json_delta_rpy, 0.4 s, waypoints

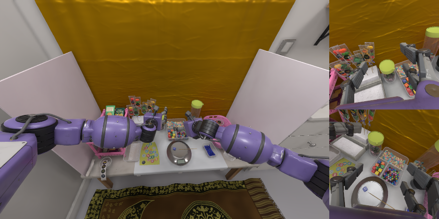R 706 -150 659, 70 26 -67, 34 -94 0, 104. L 772 7 723, 92 -17 -34, -19 -98 0, 89. Camera 235 -5 1188, 77 -5 -64, -6 -100 0

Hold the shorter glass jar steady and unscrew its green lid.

{"right": {"position": {"x": -0.2, "y": 0.0, "z": 1.5}}, "left": {"position": {"x": 0.0, "y": 0.0, "z": -101.8}, "rotation": {"roll": 0.0, "pitch": 0.3, "yaw": -0.1}}}
